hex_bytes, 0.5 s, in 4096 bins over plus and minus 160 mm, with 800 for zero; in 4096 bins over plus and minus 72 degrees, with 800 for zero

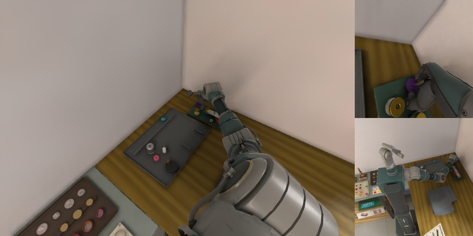R 133 662 696, 0 100 0, -12 0 99, 22, tips 17 20 107, 17 71 108, 6 45 63, -10 43 56, -22 42 51. Base. Head -46 48. Camera 683, 0 75 67, 100 0 0

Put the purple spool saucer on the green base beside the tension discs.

7FF7FF85E800800800C838027568377E78AD841800800800800800800800800800800800800800800
